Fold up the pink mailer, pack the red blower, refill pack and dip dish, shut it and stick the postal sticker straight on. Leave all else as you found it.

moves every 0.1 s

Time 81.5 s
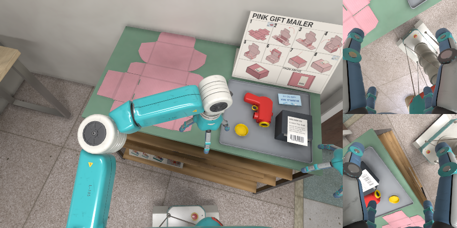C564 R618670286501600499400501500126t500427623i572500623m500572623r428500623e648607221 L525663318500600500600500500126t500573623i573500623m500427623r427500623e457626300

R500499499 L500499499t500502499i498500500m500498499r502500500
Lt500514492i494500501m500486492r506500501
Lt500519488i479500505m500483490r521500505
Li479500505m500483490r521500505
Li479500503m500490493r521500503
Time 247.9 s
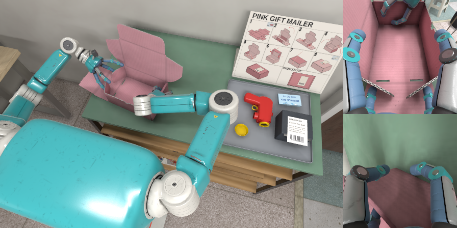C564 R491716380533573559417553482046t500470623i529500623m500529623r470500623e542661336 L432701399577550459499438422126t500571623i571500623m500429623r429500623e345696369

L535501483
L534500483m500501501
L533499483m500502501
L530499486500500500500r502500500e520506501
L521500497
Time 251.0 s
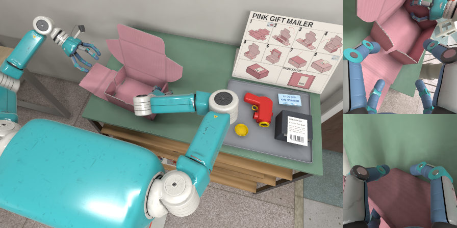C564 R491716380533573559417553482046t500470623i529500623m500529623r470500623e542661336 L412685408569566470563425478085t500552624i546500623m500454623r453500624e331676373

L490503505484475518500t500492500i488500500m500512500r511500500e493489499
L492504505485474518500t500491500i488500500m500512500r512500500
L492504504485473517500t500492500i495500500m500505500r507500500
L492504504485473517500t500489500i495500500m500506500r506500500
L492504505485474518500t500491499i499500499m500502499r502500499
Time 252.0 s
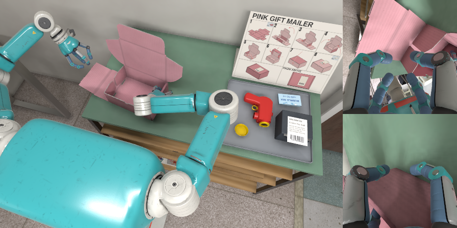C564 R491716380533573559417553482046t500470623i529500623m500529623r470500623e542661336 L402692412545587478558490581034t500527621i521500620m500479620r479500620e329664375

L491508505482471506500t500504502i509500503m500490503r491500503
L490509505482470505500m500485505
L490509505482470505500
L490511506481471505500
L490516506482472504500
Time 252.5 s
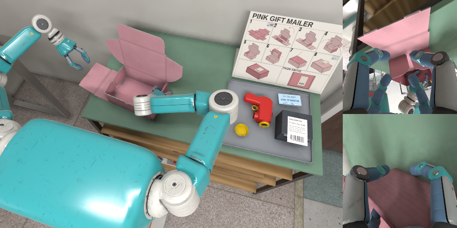C564 R491716380533573559417553482046t500470623i529500623m500529623r470500623e542661336 L397696415549584475511523597046t500530623i529500623m500471623r471500623e326665373

L489523506484474504500
L490534505490483503500
L492540504496493501500
L496527502
L499509501
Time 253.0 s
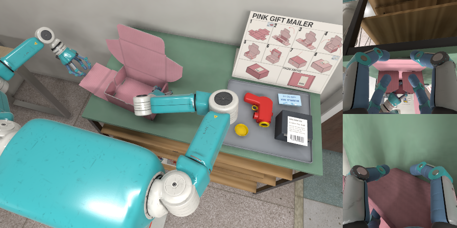C564 R491716380533573559417553482046t500470623i529500623m500529623r470500623e542661336 L392713417553580474480542589047t500530623i530500623m500470623r470500623e324671370

L500500500500500501500
hold
L500499500500500500500
L499501501499500498500
L494513504495500489500
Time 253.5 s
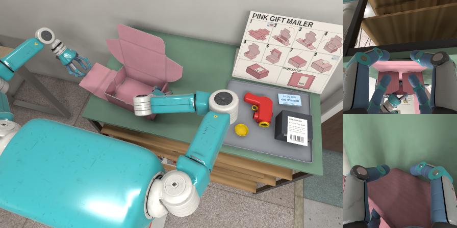C564 R491716380533573559417553482046t500470623i529500623m500529623r470500623e542661336 L392713417553581474480542589047t500530623i530500623m500470623r470500623e324671370

L488525506490500480500
L490532504488500475500
L498533501488500475500
L510529495489500478500
L520521490491500482500
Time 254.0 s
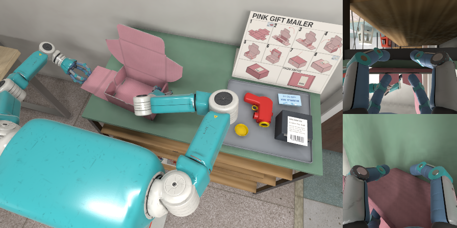C564 R491716380533573559417553482046t500470623i529500623m500529623r470500623e542661336 L389727418579548462500562579046t500530623i530500623m500471623r471500623e334687369

L527508486494501489500
L526494487497500496500
L523482489499500501500
L518472491501500504500m500502500
R502508500 L516467493503500506500m500501500
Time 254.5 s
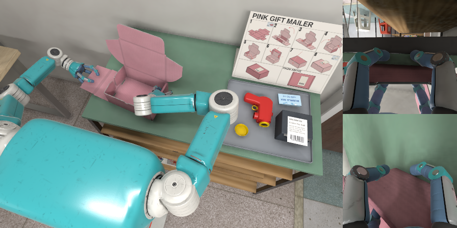C564 R491716380533574559417552482046t500470623i529500623m500529623r470500623e542661336 L402723412585535459509566574048t500530623i530500623m500469623r470500623e333691367

L516469492504500507500
L519472491504500508500
L519477491503500507500
L512486495502500504500
hold
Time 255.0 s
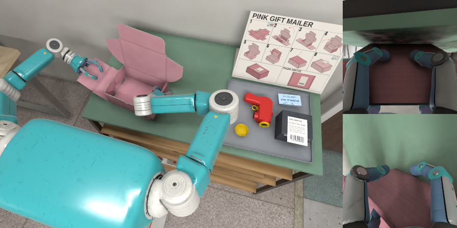C564 R491716380533573559417553482046t500470623i529500623m500529623r470500623e542661336 L410711408580547462501562578047t500531623i531500623m500470623r470500623e328683368

L501499500
Lt500499500
L501495500
L500472502500500501500
L502449502501500501500e497481507
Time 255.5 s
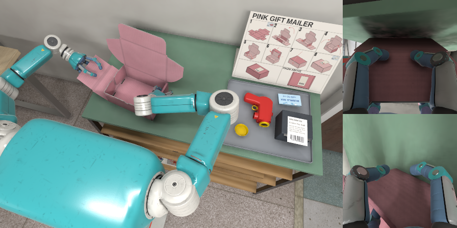C564 R491716380533574559417552481046t500470623i529500623m500529623r470500623e542661336 L410702409579548462500562579047t500531623i531500623m500470623r470500623e328681369

L515446495500500499500
L529457487498500497500i498500500
L534471485498500496500
L531484485498500497500
L530489485498500497500i497500499
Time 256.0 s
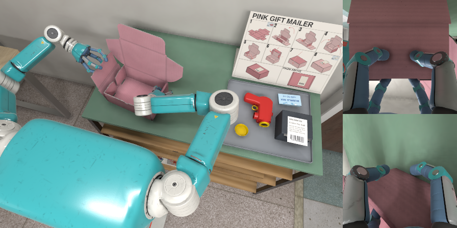C564 R491716380533574559417552481046t500470623i529500623m500529623r470500623e542661336 L425685402581544461503564577047t500530623i531500624m500470623r470500623e331676373

L524492489499500497500
L492496504500500500500
L458502521502500504500
L443508529505500510500
L443513528507500515500
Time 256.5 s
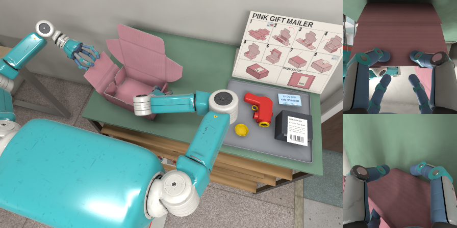C564 R491716380533574559417552482046t500470623i529500623m500529623r470500623e542661336 L411687409577552463498560580047t500530623i529500623m500470623r470500623e328673372

L447521526509500519500i501500500
L452531524510500521500
L466545517508500516500
L483552509504500508500
L493536503501500503500
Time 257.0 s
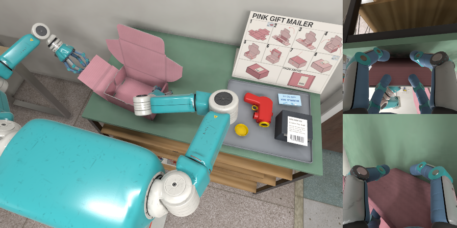C564 R491716380534573559417553482046t500470623i529500623m500529623r470500623e542661336 L393706417561574471484548586047t500530623i530500623m500470623r470500623e324670370

hold
hold
L501499500
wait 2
L501499501
L502500502
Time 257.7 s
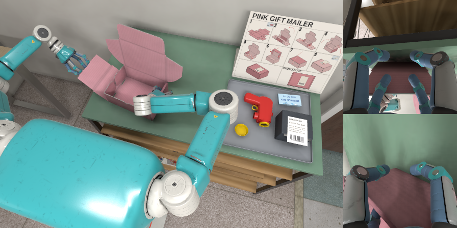C564 R491716380534573559417553482046t500470623i529500623m500529623r470500623e542661336 L392710418560574471483547586047t500530623i530500623m500470623r470500623e325671370

hold
hold
hold
L521502489495500488500
L541505478489500477500
L542504478489500479500
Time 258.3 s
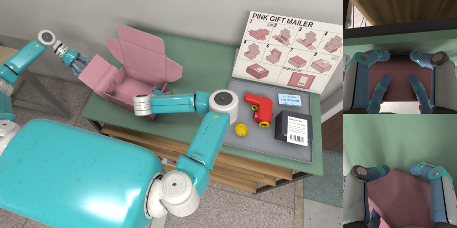C564 R491716380534574559417553482046t500470623i529500623m500529623r470500623e542661336 L401711413572560466492556582047t500530623i530500623m500470623r470500623e326678369

L535500483493500485500
L528498486496500491500
L523497489497500495500
L519494491498500496500
L516491493498499495500
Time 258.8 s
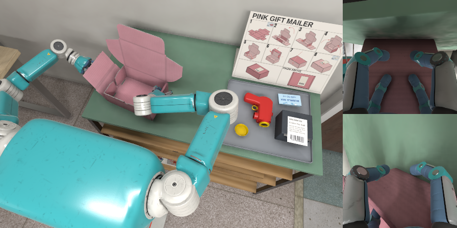C564 R491716380534574559417553482046t500470623i529500623m500529623r470500623e542661336 L417709406581544461503563577046t500530623i530500623m500470623r470500623e330685368

L515487495500495496500
L517485497503491498500e493503494
L518485498508486501500m500499501
L519487499512483504500
L518491499515483509500m500498501
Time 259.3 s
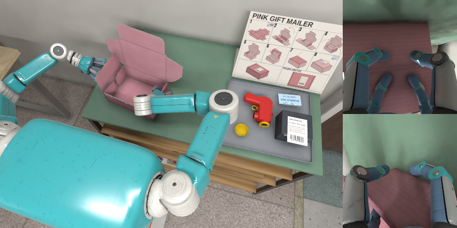C564 R491716380533574559417552482046t500470623i529500623m500529623r470500623e542661336 L426703405587546482488555583046t500530623i530500623m500471623r470500623e326684366

L517494499516485512500
L511496499511491508500
Lm500496501
Lm500493502
Lm500492502
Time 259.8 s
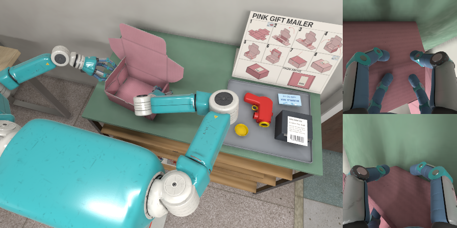C564 R491716380533574559417552482046t500470623i529500623m500529623r470500623e542661336 L430701405582557503470539587042t500530623i530500623m500475622r470500623e324676368

Lm500491503
R501510501 L504498499501502502500m500490503
R502513501 L507495499502504505500m500489503
L512495497506501509500m500487503
L514499496510497513500m500486503
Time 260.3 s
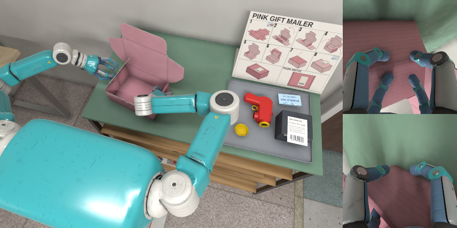C564 R491717380532574559416552481046t500470623i529500623m500529623r470500623e542661335 L432699404576564506468530590040t500530623i530500623m500476621r470500623e326673371

L514502496514496516500m500484504
L513504497515497519500m500482504
R502512501 L511508497514498521500m500482504
L508512497513499523500m500484503
L507517497514499526500
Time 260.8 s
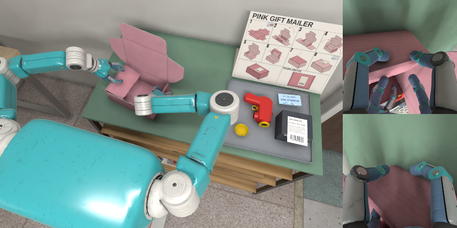C564 R491717380532574559416551481046t500470623i529500623m500529623r470500623e542661335 L437703403548583528461491592056t500530623i530500623m500461625r470500623e338665379

L506519499514499528500m500495501
L504519502514499525500m500501500
L501518505513500519500m500505499
L498513508514500512500m500507499
L497507510517501506500m500509499
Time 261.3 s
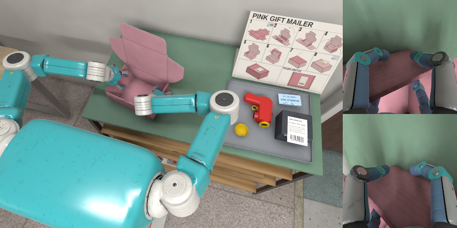C564 R491717380532574559416551481046t500470623i529500623m500529623r470500623e542661336 L438712405518584551469455584057t500530623i530500623m500459625r470500623e356665385

L498504510517502498500m500510499
L497504511514501493500m500512498
L497504509508501495500m500514498
L497503507504500499500m500517497
Lm500518497
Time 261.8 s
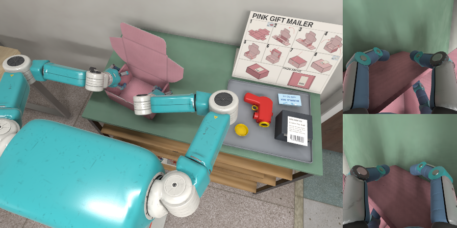C564 R490717380533574558416552482046t500470623i529500623m500529623r470500623e542661336 L438712407525573564467444576057t500530623i530500623m500459624r470500623e353668384

Lm500520496
Lm500522496
L499499509501501501500m500523495e500493501
L502495512502502502500m500525494e502491502
L500495512503501503500m500525494
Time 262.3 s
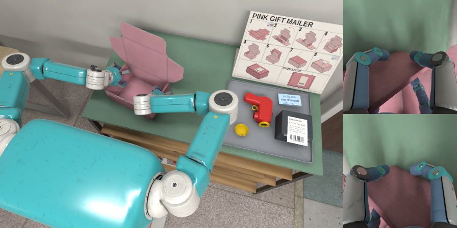C564 R490717380533574558416552482046t500470623i529500623m500529623r470500623e541661336 L440711409526573563470444577052t500530623i530500623m500464624r470500623e354666385

L497497508503500504500m500525493
L495498507503499504500
L495498507503499504500m500526492
L494499507
Lm500526491
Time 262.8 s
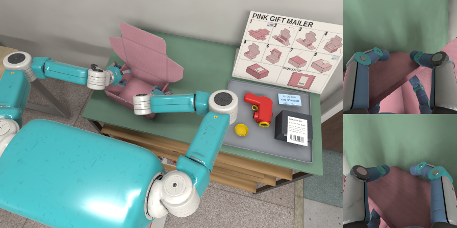C564 R490717380533574558416552482046t500470623i529500623m500529623r470500623e541661336 L439710409523572565472441576051t500530623i530500623m500466624r470500623e355665385

Lm500526491
Lm500527490
hold
Lm500525490
Lm500525490
